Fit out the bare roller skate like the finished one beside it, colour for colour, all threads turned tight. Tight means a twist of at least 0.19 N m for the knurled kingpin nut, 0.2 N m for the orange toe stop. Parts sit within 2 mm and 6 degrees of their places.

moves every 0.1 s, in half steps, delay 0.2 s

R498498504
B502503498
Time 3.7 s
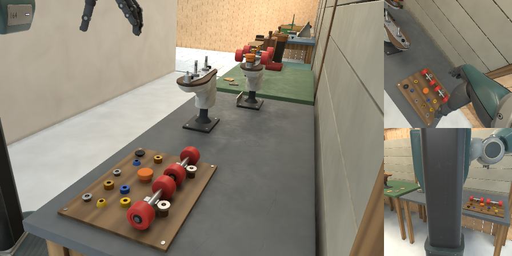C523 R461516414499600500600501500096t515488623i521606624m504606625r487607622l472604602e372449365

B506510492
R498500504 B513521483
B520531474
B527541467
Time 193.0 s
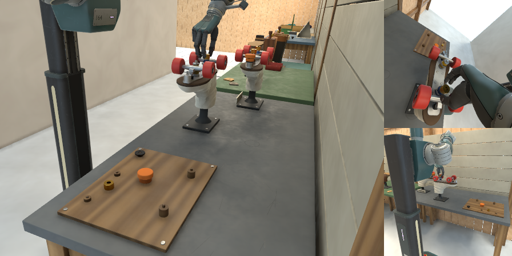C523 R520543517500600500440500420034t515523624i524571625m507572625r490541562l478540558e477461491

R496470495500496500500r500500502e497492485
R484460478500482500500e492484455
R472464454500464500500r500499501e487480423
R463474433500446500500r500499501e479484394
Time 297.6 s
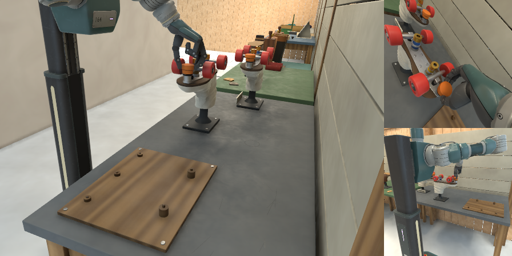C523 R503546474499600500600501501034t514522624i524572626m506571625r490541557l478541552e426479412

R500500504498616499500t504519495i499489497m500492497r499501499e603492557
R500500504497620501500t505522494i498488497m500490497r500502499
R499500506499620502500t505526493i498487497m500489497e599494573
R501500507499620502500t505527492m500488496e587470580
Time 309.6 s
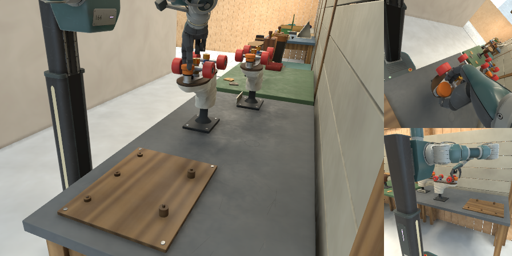C523 R504545475500600500478500598047t515516625i524578626m507578626r490540566l478539560e440489418

hold
hold
hold
Rt500506500i500494500m500494500
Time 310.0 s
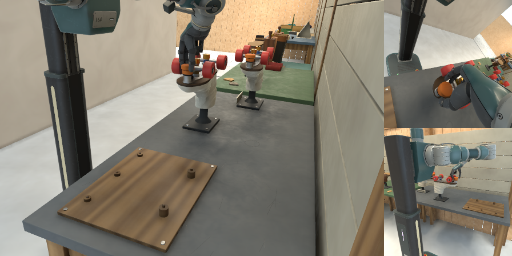C523 R503546475499600500467500594047t515516625i524578626m507578626r490540566l478539560e442489419

R498500504498502499500
R498500504498504499500i500494500m500494500
R499500502500506500500t500505500i500495500m500495500
R499498502501514498500t501516496i499491498m500492497r500500499l500500499
R499498502501530498500t503532489i498484495m499485494r500500497l501500497
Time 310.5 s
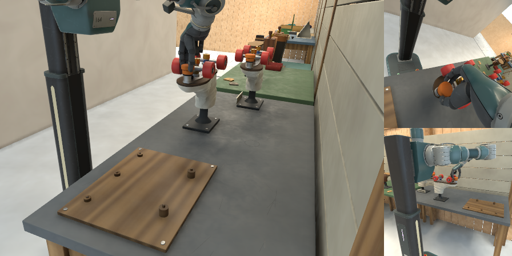C523 R503546475500600499469500595037t515520625i524572626m507573626r490540566l478539560e442489419

R499498502500564500500t504536487i497482495m499483493
R499498502500596500500t503530490i498485496m499486495r500500497l501501497e428484464
R499498502501608498500t502527491i498486496m500487495r500500497l501501497
R498498504501604498500t502523493i498488497m500489496e433456478
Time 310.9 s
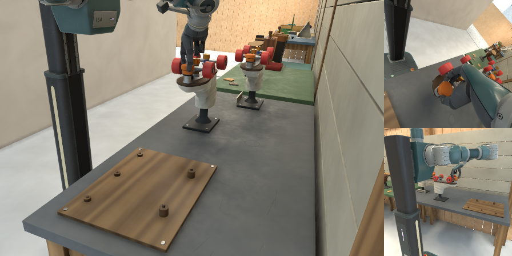C523 R503546474499600500499500600033t516523624i524571625m506571625r490540563l479539557e433488414

R500498504500594500500t501518495i498490498m500491497r500500497l500500498
R500498504500582500500t501515496i498491498m500492497r500500497l500500498
R501498503503576499500t501514497i499492498m500493498l500500498
R498498504503574499500r500501497l500501498e487484500
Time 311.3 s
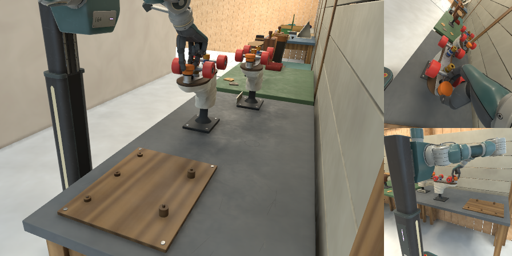C523 R503547474499600499563501578034t515523624i524571625m506572625r490540560l479540554e423479411

R498498504500574500500t502519496i499491498m499492498e494512494
R498498504500576500500t502522494i498489497m499490496
R499498502500582500500t503523493r500501499l500501499
R501498503500592500500t503524493i498487497m500487496
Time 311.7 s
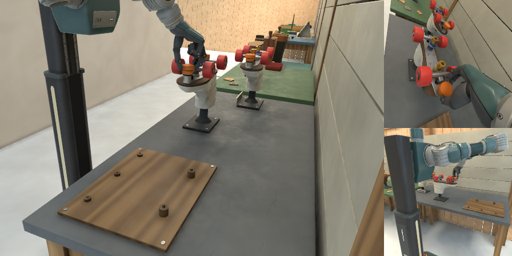C523 R503547475499600500593501537034t515522624i524571625m506572625r490541557l479541552e422479411

R501498503500600500500t503524493i498485497r500501499
R501498503501610498500t503526493m500486496r499501499
R501498503501616498500t503525493m500487496e600490555
R501498503500620500500t502523494i498487497m500489497r500501499
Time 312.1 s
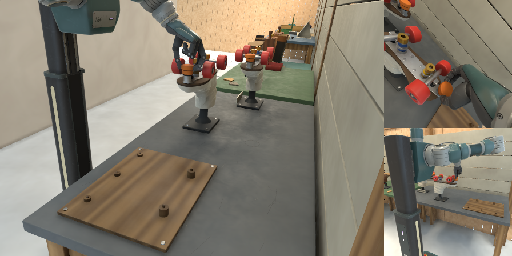C523 R503546475499600500597500474033t515523624i524571625m506571625r490542556l478542551e434480416

R500500504501620503500t502520495i499490497m500491497e597496569
R498500504501620503500t502516496i499492498m500493498r500501500e585470579
R498500504501620503500t502514497i499493498m500494498e569434587
R498500504499620502500t503513497e556420591
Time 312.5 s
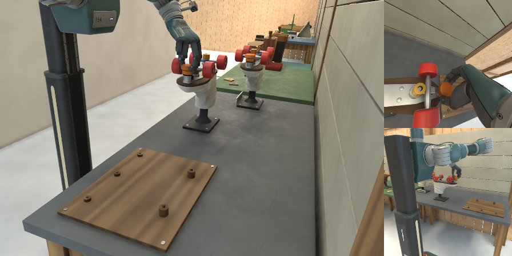C523 R504546475500600500547500412033t514522624i524570625m506571625r490543556l478542551e453477429

R498500504499620502500t503516497m500493498e544434584
R498498504502600501500t503519496i498490498m500491497e527464555
R497500505502576501500t503523494i498488497m500489496e517456554
R498500504502552501500e509438564
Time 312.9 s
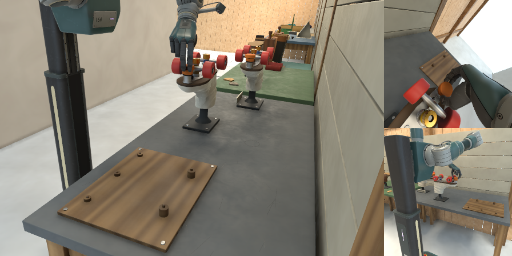C523 R503546474500600499468499405034t515522624i524571625m506571625r490543556l478542551e463464445

R500498504500536500500t502522494m500490497e505434568
R500498504501520498500e503462542
hold
hold
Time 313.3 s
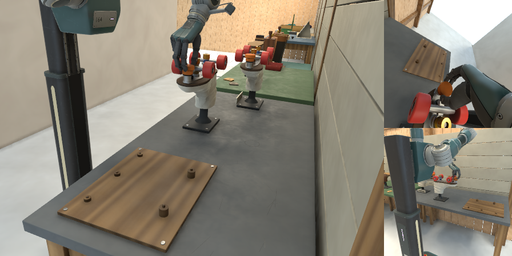C523 R503546474500600499438499421033t516523624i524571625m506571625r490543556l478542551e464453456

Rt502520495
hold
Rt501512498i499493499m500494499
Rt500502500i500499500m500499500
R498496504500496500500t500499500i500501500m500501500
R498494504500488500500t500499500i500501500m500501500
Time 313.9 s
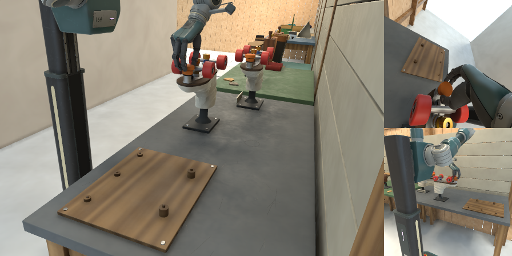C523 R503546474500600499437500422035t515522625i524572626m506572626r490543556l478542551e464453456

R498494504500470500500t500498500i500502500m500502500e494512477
R498494504500436500500t500497500i500502500m500502500e486524454
R499498502500406500500t500495500i500505500m500505500r500498502l500499502
R499498502498394499500r500497504l500499503
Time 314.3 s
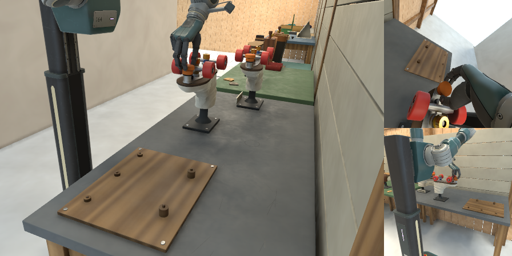C523 R504545475500600500456500410040t515520625i524575626m506574626r490543556l478542551e462455452

R498496504498392499500i499502500m500502500r500498506l501497504
R498498504498392499500l501499505
R499500502498392499500r500500503e444510427
R499500502500392500500r500500502l500500503
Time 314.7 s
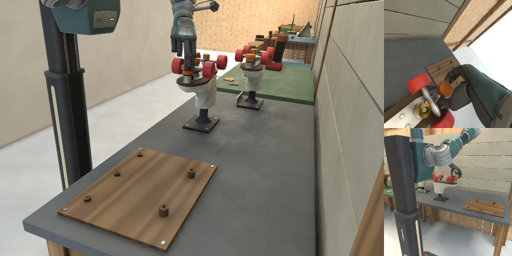C523 R504545475500600500529500404047t515516625i524578626m506578626r490540561l479539555e454452443

R499500502500392500500r500500502e423544402
R499498502498392499500r500500502l500500502e414558402
R497498501498392499500r500500502e407564410
R500498500498394499500r500500502
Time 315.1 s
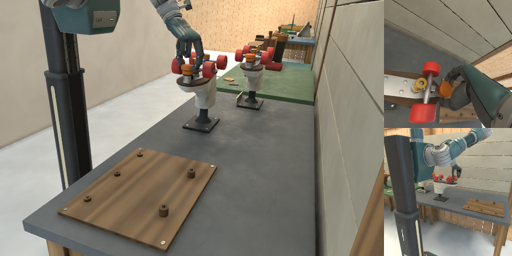C523 R503545475499600500587501450047t515516625i523578626m506578626r490540564l478539558e440460426

R500498500501400498500e422524454
R502500501501414498500
R501500503500428500500
R502500501500436500500
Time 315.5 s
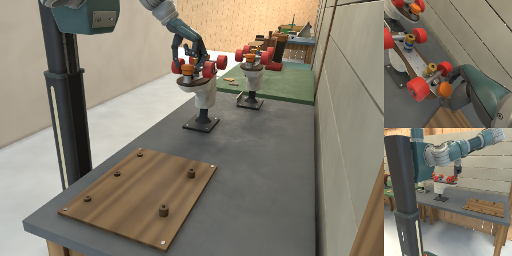C523 R503545475500600499599500517047t515516625i523578626m506578626r490540566l478539559e425465416

R502498501500440500500e488518489
R500498500501442498500
R499502502501450498500
R499506502500462500500
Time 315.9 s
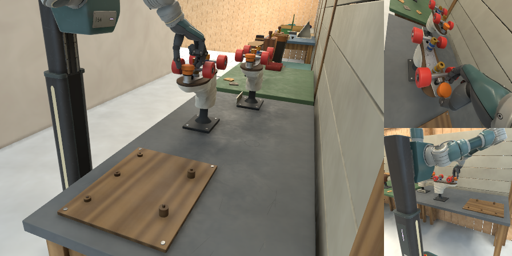C523 R503545475500600500583501556047t515516625i523578626m506578626r490540566l478539559e423468414

R498508504500478500500
hold
hold
R498498504
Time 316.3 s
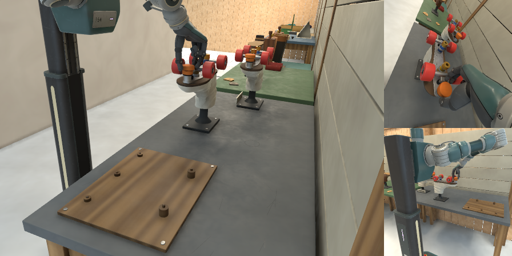C523 R504547475500600500571500570047t515516625i523578626m506578626r490540566l478539559e423472413

hold
Rt500505500i500495500m500495500
Ri500494500m500494500
R499500502498502499500t500505500i500494500m500494500
R498500504498504499500t500501500i500494500m500494500
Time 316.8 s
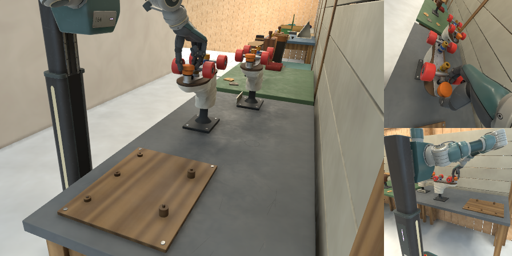C523 R504546475500600500571500570040t515519625i523574626m506574626r490540566l478539559e423472413

R498498504500508500500t500509498i500495499m500496498r500500499
R498500504500518500500t502526492i499488496m500489495r500500497l501500498e495504497
R497500501500532500500t504541484i498481493m499483492
R496500503500548500500t505542483i498480493m499482492r500500497l501500497e493506496
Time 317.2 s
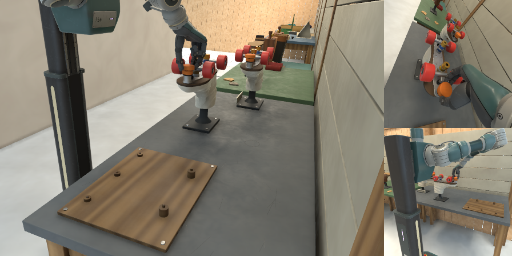C523 R504547475500600500576500566034t515521624i524570625m506570625r490540565l479539559e423472413

R498498504499560502500t505542483i497477493m499479492r500500497e498520495
R500500504502566501500t505540483l501500498e501542489
R500500504500580500500t506537485i497479494m500481493r500500497l500500498e519556494
R499500502500594500500t505534488i498483495m500484494l500500498
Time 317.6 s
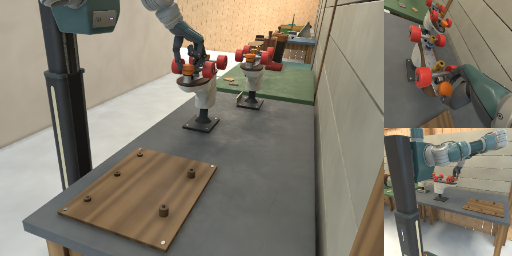C523 R503547475499600500594501533032t514523624i524570625m505570625r490540561l479539556e422475412

R499500502500608500500t505527492i498486497m500487496r500501497l500500498
R500500504500614500500t504523494i498488497m500489497r500501497l500501498
R499500502500618500500t506519496i498490498m500491497l500501498
R499500502500618500500t505516497i499491498m500492498r500501498l500501498e601488565
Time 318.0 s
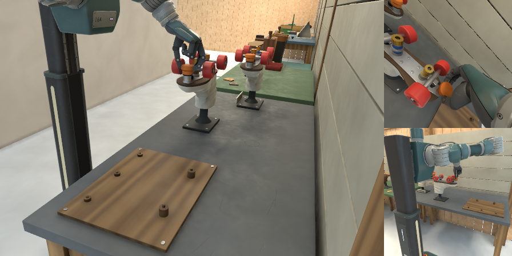C523 R503546475500600500593500465033t514522624i524570625m506570625r490541558l479540553e434480416

R498502504500618500500t505515497i499492498m500493498
R498502504501618503500t506516497r499501499l500501499e583476574
R495502504501618503500t509518496m500491497r499501499e571446583
R495500504501618503500t512522495i498490498m499488496r499502499e555416588
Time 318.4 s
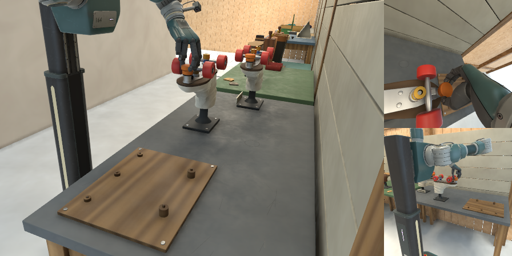C523 R504546475500600500540500408033t510522624i524569625m506571625r490542556l478541551e453478429

R497500505500608500500t515524494i497488497m499488496e542432579
R502500505502592501500t515525493i497486497m499488496r500501500e527454560
R503500504502574501500t517523493i497486496e520478540
R504500505502560501500t519520494m500491497e513458548
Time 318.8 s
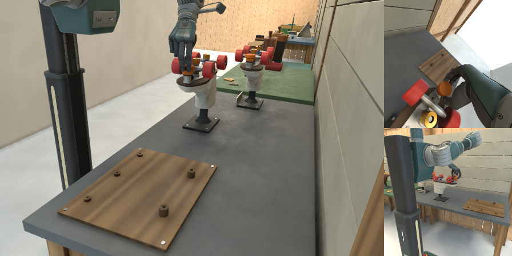C523 R502546475500600499469499405029t507525623i524571625m506568625r490543556l478542551e462465443

R507500504503546499500t519517496i497488497m500494498e506434565
R511500501501534498500t518513497i497490497m500497499e502434564
R512498499502522496500t517510499i497490498m500499500e500460543
Rt516508499i498491498
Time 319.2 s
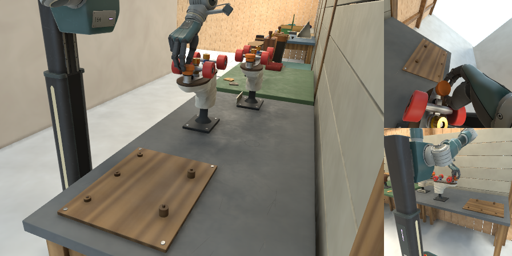C523 R502547475499600499441498419026t506528622i524571625m506566624r490543556l478542551e464455455

Rt515506499m500499500
Rt514507499i499491498
Rt514507499i499489497m500499499
Rt510506500i499492499m500499500
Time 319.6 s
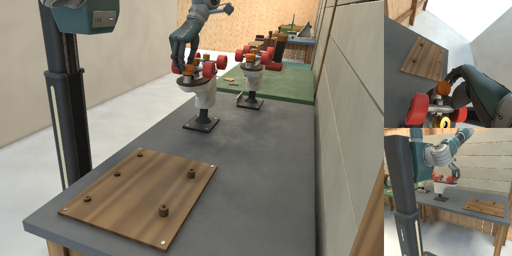C523 R502546475499600499438499422028t508526623i523572625m506567624r490543556l478542551e464453457

Rt503502500i500498500
Rt499500500i500501500m500501500
Rt500499500i500501500m500501500
Rt501498500i500502500m500502500
Rt502498500i500502500m501501500
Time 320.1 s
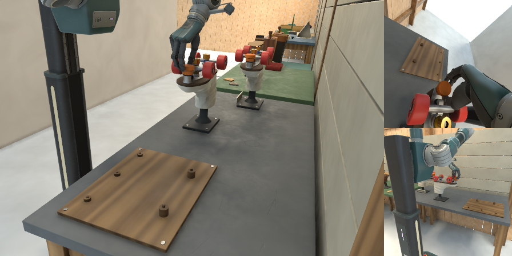C523 R503546475500600499437499422032t505524623i523574626m505569625r490543556l478542551e464453457

Rt504493501i500506500m501506500r500499502l500499501
Rt507490501i500506500m501510500r500498503l500499504
Rt507491501i500503500m501510500r500498507l500499503
Rt505496500m501505500r500500505l501499505
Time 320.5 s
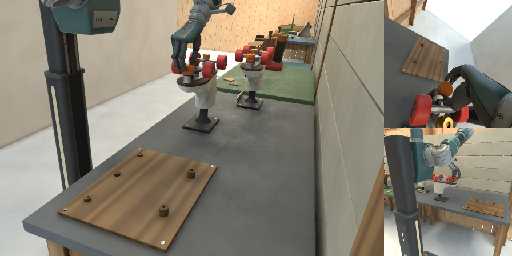C523 R504546474500600499437500422044t509518624i523579626m506576625r490542558l478541552e464453457

Rr500499503
Rm500498500r500500502l500500503
Rr500500502l500500502
Rr500500502
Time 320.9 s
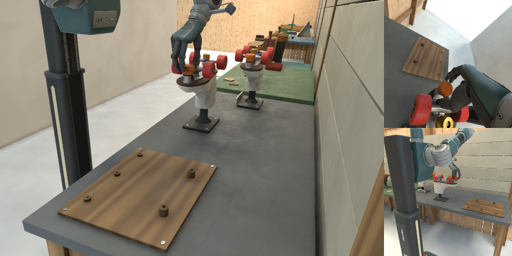C523 R504546475500600500437500422050t514514624i523580626m507580625r490541564l478540558e464453457

Rr500500502
Rl501500501
R498496504r500499501
R498480504r500499501e497502489
R496462503l500499501e491498484
R492440502
R483426507
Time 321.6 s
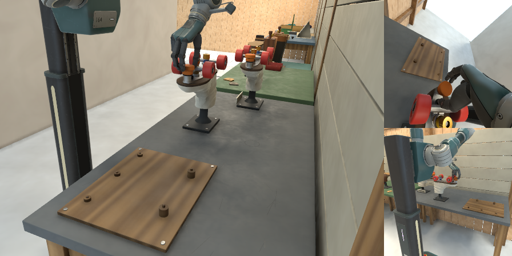C523 R504544475500600500437500422050t514514624i523580626m506580625r490540566l479540559e463452455

R464420517e462448503
R446424526e454434514
R436434527e448428525
R439446524e450436526
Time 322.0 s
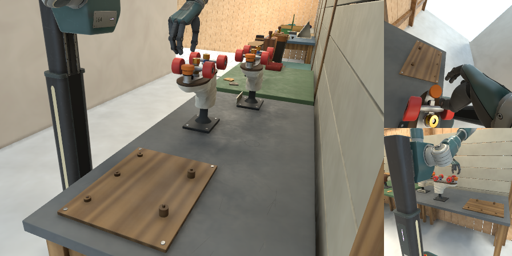C523 R499530476500600500437500422050t514514624i523580626m506580625r490540566l478539560e455442455

R454462519e462456521
R470476514e476474512
R485488508
hold
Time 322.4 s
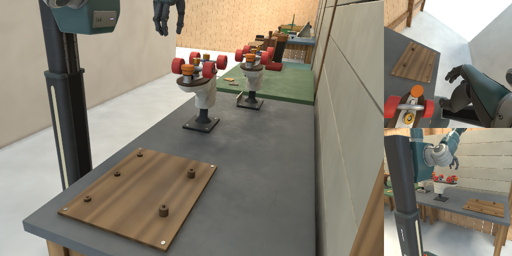C523 R488520481501600500437500422050t514514624i523580626m506580625r490540566l478539560e446432459

hold
hold
hold
hold
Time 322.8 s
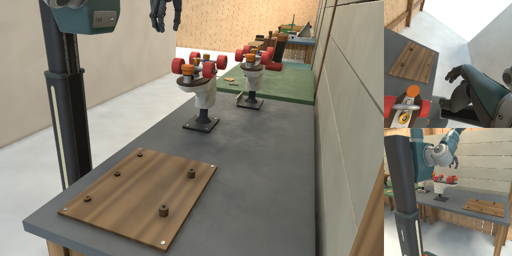C523 R487519481500600500437500422050t514514624i523580626m506580625r490540566l478539560e446431459

hold
hold
hold
hold
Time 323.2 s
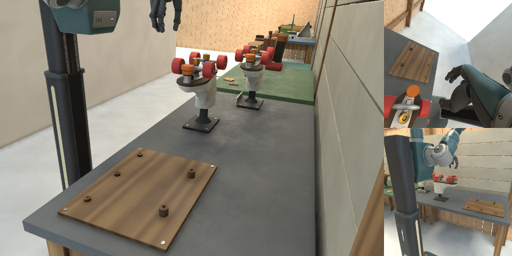C523 R487519481500600500437500422050t514514624i523580626m506580625r490540566l478539560e446431459

hold
hold
hold
hold
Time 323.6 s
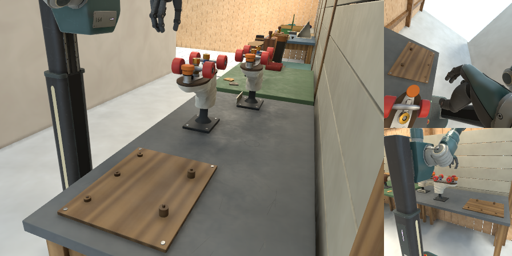C523 R487519481500600500437500422050t514514624i523580626m506580625r490540566l478539560e446431459

done
